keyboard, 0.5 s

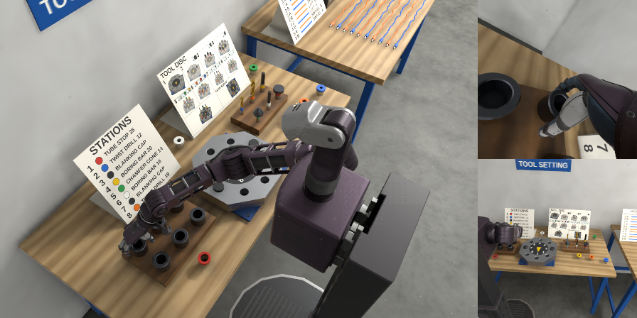R -310 1153 538, 0 100 0, -88 0 -47, 72, tips 12 -3 105, 20 81 105, 5 82 105, -8 34 55, -18 33 50. Base. Camera 1997, 1 79 61, 100 -1 0

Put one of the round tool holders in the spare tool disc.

> x38 thumb 0 22 0 index 0 -9 0 middle 0 -10 1
